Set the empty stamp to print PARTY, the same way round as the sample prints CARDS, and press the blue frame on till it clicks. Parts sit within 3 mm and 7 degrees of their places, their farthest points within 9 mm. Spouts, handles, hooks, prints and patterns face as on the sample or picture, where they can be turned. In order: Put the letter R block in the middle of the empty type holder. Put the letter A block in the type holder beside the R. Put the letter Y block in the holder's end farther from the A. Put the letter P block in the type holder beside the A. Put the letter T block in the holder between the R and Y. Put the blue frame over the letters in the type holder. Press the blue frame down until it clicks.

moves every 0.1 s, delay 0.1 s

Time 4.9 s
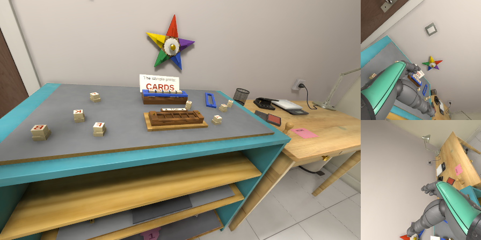C530 R567462318467482593590525537096t515488623i521606624m504606625r487607622l472604602e624507233 L447485293581497559556474422096t515512623i521394624m504394625r487393622l472396602e387555221 E477508

hold
R501497499 L500497499e499496497
R501492497e501492498 L501491498e498488491
R501485496501500500500e502484496 L501484496501500500500e498480485
R502479495e503476494 L501478496e499474481
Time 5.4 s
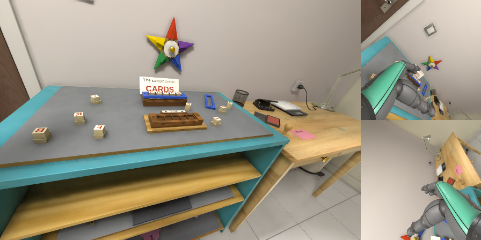C529 R566462319467482593590525537096t515488623i521606624m504606625r487607622l472604602e623507234 L447485294580496559557474422096t515512623i521394624m504394625r487393622l472396602e386554219 E477508

R501475497e503470493 L501475497e500469481
R501472498500500501500e501466492 L501471498500500501500e501466485
R500474499e501467493 L500474500e502469487
R500477500e502469494 L499477501e503473487
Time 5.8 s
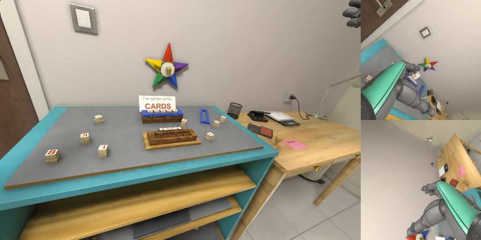C525 R563465325466481592589525538096t515488623i521606624m504606625r487607622l472604602e621508239 L444488299580497560557475422096t515512623i521394624m504394625r487393622l472396602e384554218 E477508

R500479500e503470494 L500480500e503475486
R500480500e502470495 L500479500e503475487
R500479500e502470495 L500479500e503475488
R499479501e501470495 L500479501e503475488
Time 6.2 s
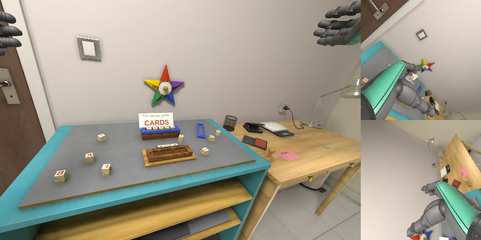C522 R560469332466481592589525539096t515488623i521606624m504606625r487607622l472604602e620508244 L441492305580497561558475422096t515512623i521394624m504394625r487393622l472396602e383556219 E477508

R499479501e501471495 L500479500e503475489
R500481500e501473496 L499481500e503477490
R500481500e501473496 L499481501e503478491
R500480501e501472496 L500481501e503477492
